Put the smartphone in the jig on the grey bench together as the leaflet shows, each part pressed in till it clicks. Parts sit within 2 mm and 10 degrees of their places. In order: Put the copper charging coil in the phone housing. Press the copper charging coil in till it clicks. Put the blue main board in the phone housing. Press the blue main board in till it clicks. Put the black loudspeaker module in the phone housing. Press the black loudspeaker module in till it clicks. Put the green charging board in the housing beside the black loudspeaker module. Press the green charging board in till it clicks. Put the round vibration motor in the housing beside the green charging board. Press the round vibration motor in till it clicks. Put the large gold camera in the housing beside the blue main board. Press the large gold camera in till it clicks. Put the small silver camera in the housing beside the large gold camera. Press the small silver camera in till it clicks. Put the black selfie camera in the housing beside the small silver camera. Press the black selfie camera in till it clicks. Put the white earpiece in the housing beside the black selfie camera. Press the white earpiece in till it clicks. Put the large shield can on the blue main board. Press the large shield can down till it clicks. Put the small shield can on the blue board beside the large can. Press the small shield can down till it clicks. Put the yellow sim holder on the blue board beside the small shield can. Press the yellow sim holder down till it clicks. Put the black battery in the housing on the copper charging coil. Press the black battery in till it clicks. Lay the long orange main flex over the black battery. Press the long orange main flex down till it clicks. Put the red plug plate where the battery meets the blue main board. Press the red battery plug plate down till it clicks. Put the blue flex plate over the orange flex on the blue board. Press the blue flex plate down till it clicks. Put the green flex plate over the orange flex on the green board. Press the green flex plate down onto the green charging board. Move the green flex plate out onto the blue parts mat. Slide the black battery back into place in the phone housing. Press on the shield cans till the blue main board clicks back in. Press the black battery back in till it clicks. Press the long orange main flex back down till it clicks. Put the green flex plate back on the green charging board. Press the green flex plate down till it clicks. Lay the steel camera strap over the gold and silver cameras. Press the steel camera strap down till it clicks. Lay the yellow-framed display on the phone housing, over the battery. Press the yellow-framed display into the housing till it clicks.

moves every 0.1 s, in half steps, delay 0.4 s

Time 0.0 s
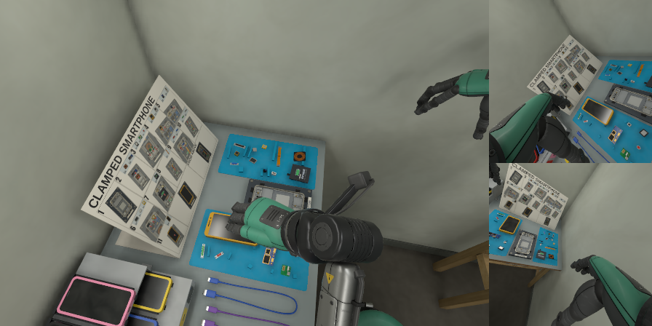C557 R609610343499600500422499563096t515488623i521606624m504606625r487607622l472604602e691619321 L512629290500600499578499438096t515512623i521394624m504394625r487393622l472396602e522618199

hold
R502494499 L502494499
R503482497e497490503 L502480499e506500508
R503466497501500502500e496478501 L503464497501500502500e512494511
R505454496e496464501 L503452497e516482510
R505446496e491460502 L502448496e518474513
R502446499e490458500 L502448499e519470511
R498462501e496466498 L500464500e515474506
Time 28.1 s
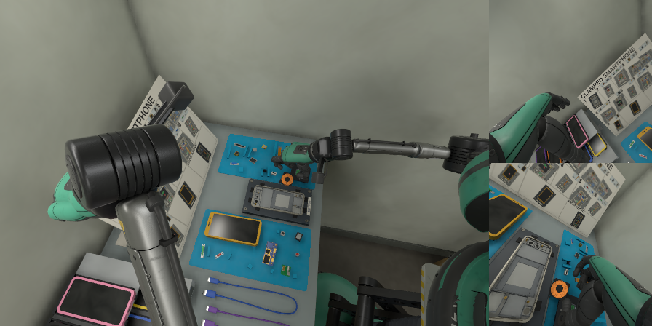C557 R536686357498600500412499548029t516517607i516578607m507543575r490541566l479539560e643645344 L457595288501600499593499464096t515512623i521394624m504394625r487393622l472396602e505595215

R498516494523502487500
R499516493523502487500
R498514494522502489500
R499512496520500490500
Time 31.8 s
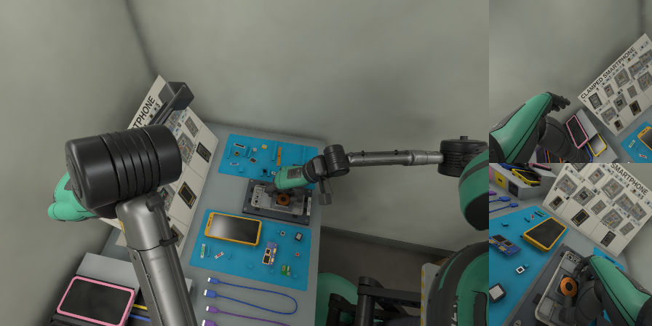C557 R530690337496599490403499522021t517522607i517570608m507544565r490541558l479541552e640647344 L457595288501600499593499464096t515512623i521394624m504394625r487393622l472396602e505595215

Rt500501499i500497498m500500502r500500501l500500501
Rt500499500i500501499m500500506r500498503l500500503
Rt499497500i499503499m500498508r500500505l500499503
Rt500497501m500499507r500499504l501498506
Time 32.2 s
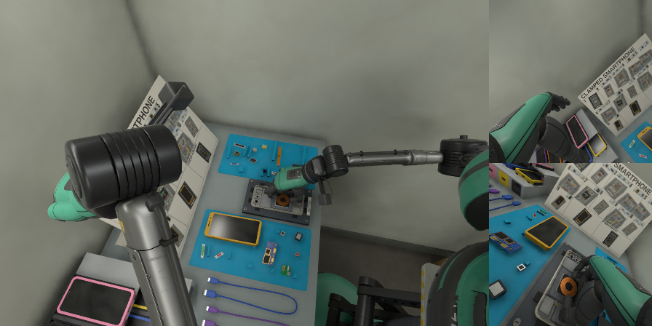C557 R529692337497599490402499520020t517522606i517571608m507544565r490541558l479541552e640647344 L457595288501600499593499464096t515512623i521394624m504394625r487393622l472396602e505595215

Rt500497501i499503500
R503502500r500500502
R503496500t500497501r500500502
R501490501r500500502
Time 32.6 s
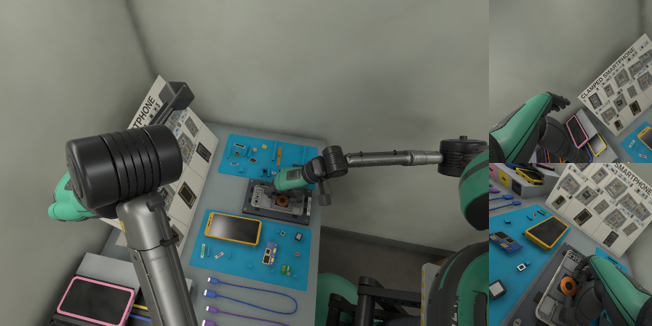C557 R529692337497599490402499520021t516522606i517572607m507544570r490540561l478541555e640647344 L457595288501600499593499464096t515512623i521394624m504394625r487393622l472396602e505595215

R501484507t500498501r500500502
R503484513t500501500i500499500
R504490510
hold
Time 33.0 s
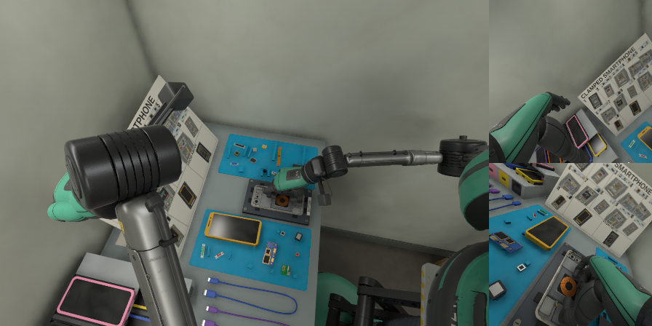C557 R529692337497599490402499520024t516520606i516574607m507543574r490540564l479539559e640647344 L457595288501600499593499464096t515512623i521394624m504394625r487393622l472396602e505595215

hold
hold
R479498497509500508500
R461498495518500514500
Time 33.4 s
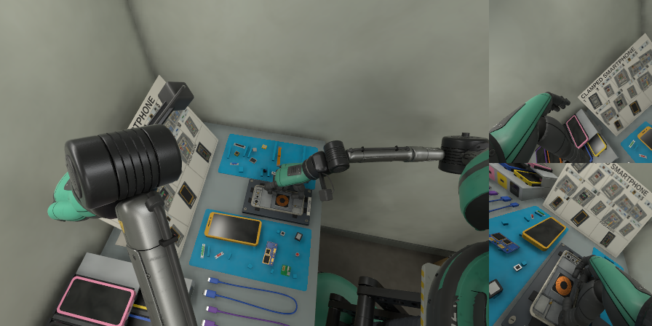C557 R530689339497599490402499520024t516519607i516574607m507543574r490540566l479539559e640645346 L457595288501600499593499464096t515512623i521394624m504394625r487393622l472396602e505595215

R462504493515502514500
R475510493509502508500
R489514496505500506500
R497518500
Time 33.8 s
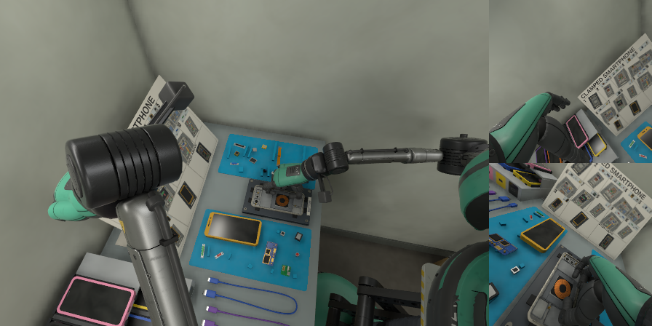C557 R527689338493600494402495520024t516520606i516574607m507543574r490540566l479539560e640646345 L457595288501600499593499464096t515512623i521394624m504394625r487393622l472396602e505595215

R500520500500500500500
R500526500
R500534500
R501538501
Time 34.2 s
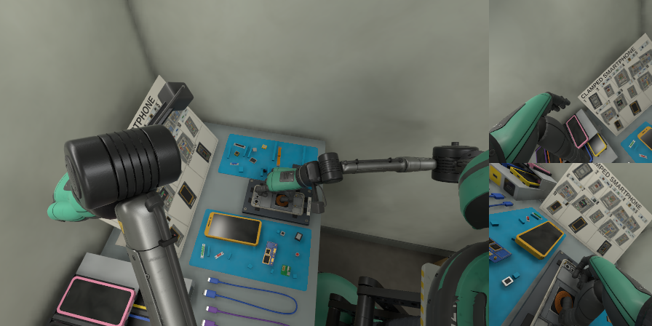C557 R522691338487599500403488520024t516520606i516574607m507543574r490540566l479539560e637650342 L457595288501600499593499464096t515512623i521394624m504394625r487393622l472396602e505595215

R500538503
R498534504t502498502
R498514504
R497492505t503497503
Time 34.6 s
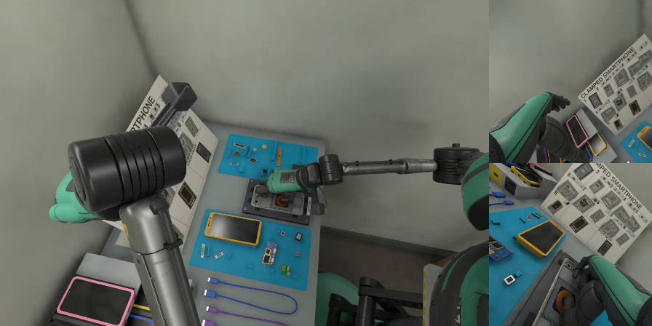C557 R522691337488599501403488520022t515521605i516574607m507543574r490540566l479539560e636651341 L458594287500600500593500464096t515512623i521394624m504394625r487393622l472396602e505595215

R498472510t503496503
R501460510t501498501
R505470506t499500499
Rt499501499
